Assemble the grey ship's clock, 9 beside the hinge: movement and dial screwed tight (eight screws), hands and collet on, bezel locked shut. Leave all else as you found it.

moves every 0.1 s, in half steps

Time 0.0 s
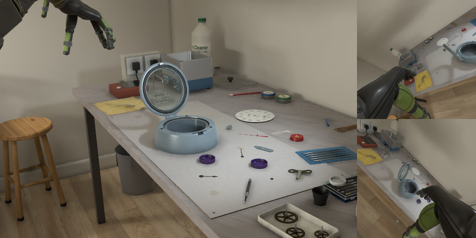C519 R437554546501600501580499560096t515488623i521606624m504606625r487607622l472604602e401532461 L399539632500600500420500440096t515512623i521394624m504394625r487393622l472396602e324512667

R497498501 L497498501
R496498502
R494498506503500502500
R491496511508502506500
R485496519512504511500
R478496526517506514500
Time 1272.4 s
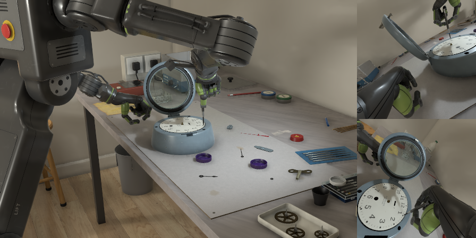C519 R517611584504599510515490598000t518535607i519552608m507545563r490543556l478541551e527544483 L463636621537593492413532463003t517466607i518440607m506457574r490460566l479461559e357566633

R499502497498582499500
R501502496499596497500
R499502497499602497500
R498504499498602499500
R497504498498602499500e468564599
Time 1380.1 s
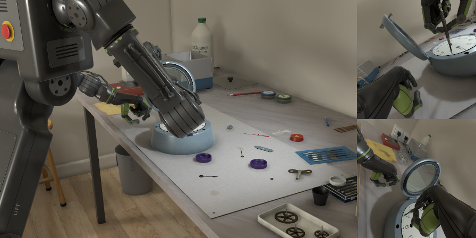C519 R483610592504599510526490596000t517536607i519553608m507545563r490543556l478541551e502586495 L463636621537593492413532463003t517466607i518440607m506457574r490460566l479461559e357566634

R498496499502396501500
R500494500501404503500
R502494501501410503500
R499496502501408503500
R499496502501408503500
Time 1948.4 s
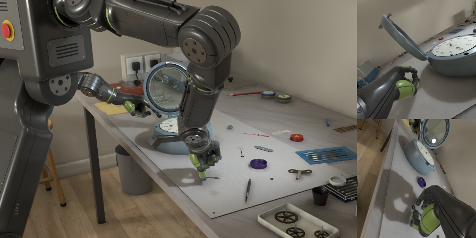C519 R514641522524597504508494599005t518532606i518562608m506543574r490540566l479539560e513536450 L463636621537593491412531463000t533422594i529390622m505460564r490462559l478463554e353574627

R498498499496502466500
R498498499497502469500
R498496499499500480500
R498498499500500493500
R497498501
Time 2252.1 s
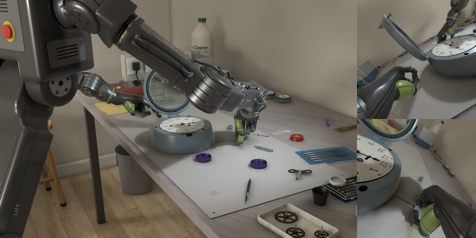C519 R544642584491600503504497600005t518533607i518561608m506543574r490540566l478539559e515573496 L463636621537593491412531463000t533422594i529390622m505460564r490462559l478463554e353574627

R486498507500494500500
R489502505
R493502503500498500500
hold
hold
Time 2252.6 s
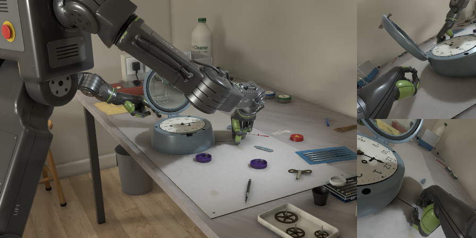C519 R542643586491600503501497600005t518533607i518561608m506543574r490540566l478539559e514574497 L463636621537593491412531463000t533422594i529390622m505460564r490462559l478463554e353574627

R498498499
hold
hold
R498500499
hold
R498498499t499500500
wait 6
R497500501
R497502501
R497504501
hold
hold
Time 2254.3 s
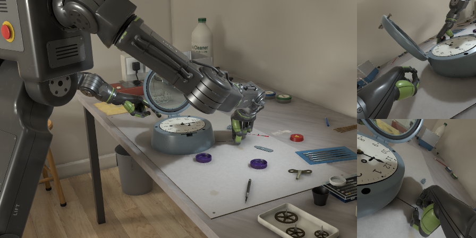C519 R542643586491600503501497600004t517533606i518561608m506543574r490540566l478539559e514574497 L463636621537593491412531463000t533422594i529390622m505460564r490462559l478463554e353574627

Rt500500501
R496506499
hold
Ri499501500
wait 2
R496504499t500504501i500496500
hold
Ri500495500
Ri500495500
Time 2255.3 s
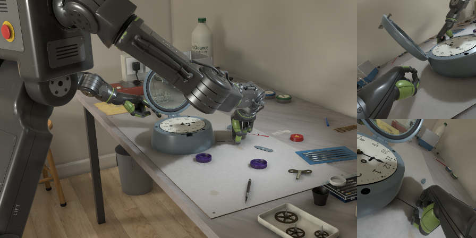C519 R542643586491600503501497600000t517536606i518558608m506543574r490540566l478539559e514574497 L463636621537593491412531463000t533422594i529390622m505460564r490462559l478463554e353574627

Rt500501500i500495500
R497506498t500497500i500499500
Rt501500498i501498498m500500499r500500499l501500499
Rt501503498i501497498m500500497r500500497l501500497
hold
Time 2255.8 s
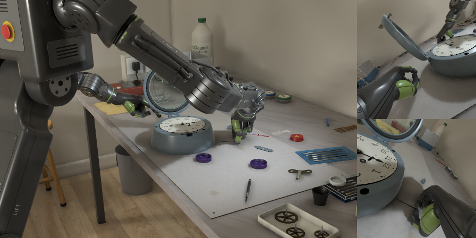C519 R542643586491600503501497600000t518535605i519555607m506543573r490540565l479539558e514574498 L463636621537593491412531463000t533422594i529390622m505460564r490462559l478463554e353574627

Ri500496499m500500497r500500497l501500497
Rt500504499m500500497r500500497
Rm500500497r500500497l501501498
Rm500500497r500500497l500500498
hold
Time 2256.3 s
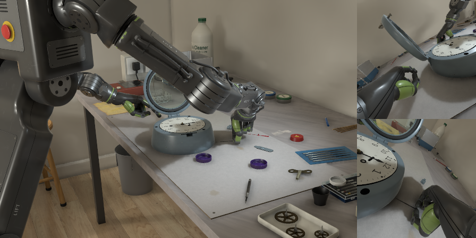C519 R542643586491600504501497600000t518536605i519555607m506543567r490540559l479539554e514574498 L463636621537593491412531463000t533422594i529390622m505460564r490462559l478463554e353574627

Rm500500497r500501497l500500498
hold
Rm500500497l500501498
R498496499500500500500t500503500m500501498r499501499
R497494498t500502500i500497499r499502500l500501500
R497494498m500501501
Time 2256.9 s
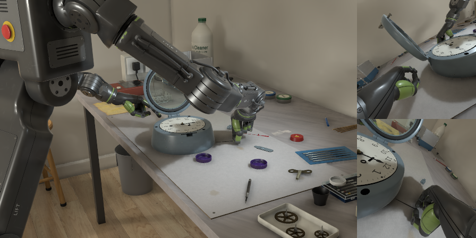C519 R542643586491600503501497600000t517535606i519555608m506544564r490541557l479540552e514574497 L463636621537593491412531463000t533422594i529390622m505460564r490462559l478463554e353574627

R497494498t500502499i500499499m500500502r500501501l500500501
Rm500500503r500500502l500500502
Ri500498500r500499502
Rm500500502r500499502l501500502
Rt501502499m500500502
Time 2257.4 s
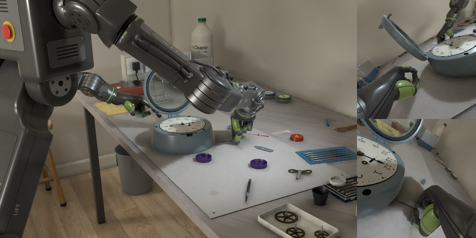C519 R542642586491600503501497600000t517535606i519555608m506544567r490541560l478541554e514574497 L463636621537593491412531463000t533422594i529390622m505460564r490462559l478463554e353574627

Rt501503499r500500501l501499501
Rm500500502r500500501
R498496499t500502499l500500501
Rr500500501
R498496499
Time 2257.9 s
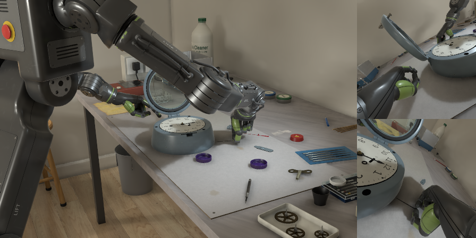C519 R542642586491600503501497600000t518536606i519555609m506544569r490541561l479540556e514574497 L463636621537593491412531463000t533422594i529390622m505460564r490462559l478463554e353574627

R498494499
hold
hold
hold
R497494501
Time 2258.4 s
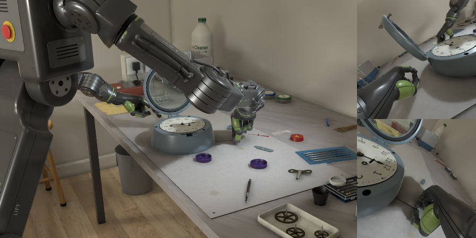C519 R542642586491600503501497600000t518536606i519555609m506544569r490541562l478540556e514573496 L463636621537593491412531463000t533422594i529390622m505460564r490462559l478463554e353574627

R497492501
R498490499
R498488499
R498486499
R498486499
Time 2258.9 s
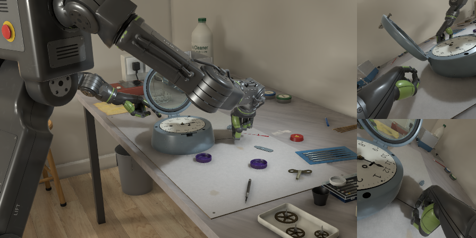C519 R542640586491600503501497600000t518536606i519555609m506544569r490541562l478540556e515573496 L463636621537593491412531463000t533422594i529390622m505460564r490462559l478463554e353574627

R498484499
R498484499
R498486499
R498490499
R497492501
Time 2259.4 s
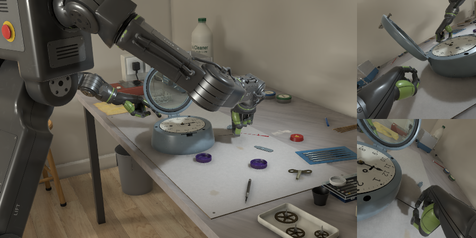C519 R542637586491600503501497600000t518536606i519555609m506544569r490541562l478540556e516572495 L463636621537593491412531463000t533422594i529390622m505460564r490462559l478463554e353574627

R497494501
hold
hold
R498494499i501497498
R498490499
R498484499
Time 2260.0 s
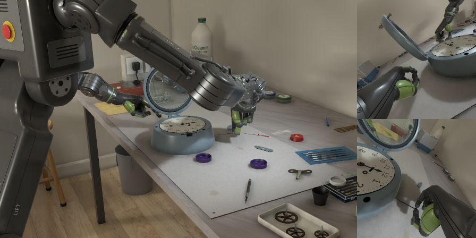C519 R542635586491600503501497600000t518535606i519555608m506544569r490541562l478540556e516571494 L463636621537593491412531463000t533422594i529390622m505460564r490462559l478463554e353574627

R497480498
R496474499500502500500
R496470499
R496470499498502499500
R493468500
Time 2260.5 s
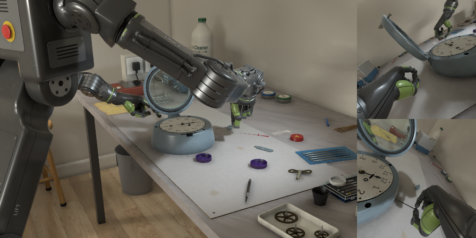C519 R541629586491600503502497600000t517535606i519555608m506544569r490541562l478540556e518569492 L463636621537593491412531463000t533422594i529390622m505460564r490462559l478463554e353574627

R487468501500502500500
R486468500500504500500
R480472501500504500500
R476474501
R467478499500504500500
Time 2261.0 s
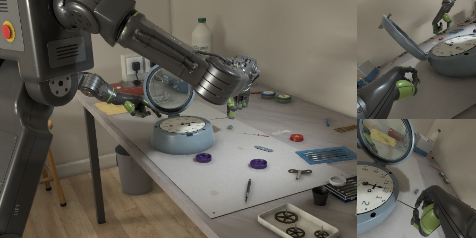C519 R537622586492600503505497600000t517535606i519555608m506544569r490541562l478540556e519566489 L463636621537593491412531463000t533422594i529390622m505460564r490462559l478463554e353574627

R461480501
R454484501500504500500
R450488500500504500500
R446492502500504500500
R443496503
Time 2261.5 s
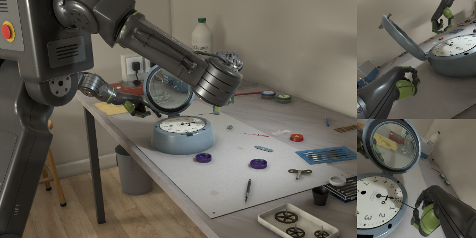C519 R525618586492600504509497600000t517535606i519555608m506544569r490541562l478540556e518566486 L463636621537593491412531463000t533422594i529390622m505460564r490462559l478463554e353574627

R438500502500502500500
R440502501500504500500
R442504500500504500500
R446504502500504500500
R451508501
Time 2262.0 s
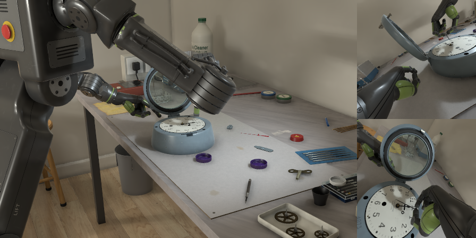C519 R510620587492600504512497599000t517535606i519555608m506544569r490541562l478540556e515571485 L463636621537593491412531463000t533422594i529390622m505460564r490462559l478463554e353574627

R456508502500502500500
R464510500500502500500
R471510500501502498500
R479510498500504500500
R484508499
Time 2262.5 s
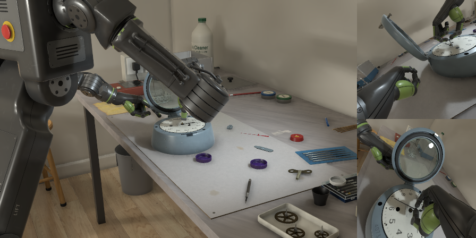C519 R501623587492600504515497599000t517535606i519555608m506544569r490541562l478540556e511575486 L463636621537593491412531463000t533422594i529390622m505460564r490462559l478463554e353574627

R488508499
R493508500501500498500
hold
R498500499
R499500497500502500500
